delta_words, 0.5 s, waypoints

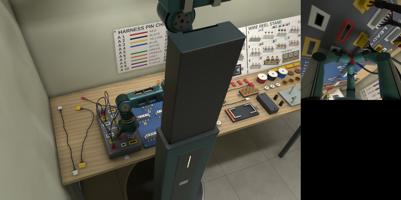R -94 1091 780, -9 90 43, -36 -43 83, 12, tips 0 -11 136, 13 7 137, -15 9 139. Base. Camera 1924, 1 75 67, 100 -2 0

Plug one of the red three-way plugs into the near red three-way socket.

R right 2 down 2 near 7 tipnear 3 cw 3 tipright 1 close 3t500500500i475485475m527485473
